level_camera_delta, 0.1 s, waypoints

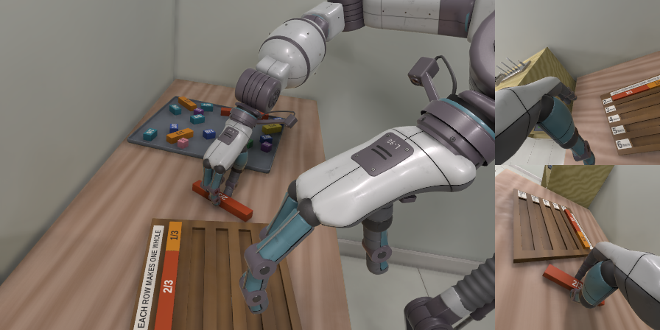R 6 517 716, 0 100 0, -63 0 -78, 8, tips 21 37 153, 24 78 154, 9 54 88. L 110 281 275, 0 100 0, 95 0 32, 119, tips 22 14 152, 30 -130 154, 6 -130 154. Base. Camera 543, 7 51 86, 99 -13 0

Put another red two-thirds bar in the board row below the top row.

R499474493500500500492t501505499i501495499m500500495 L500500501500501500500 B500500500
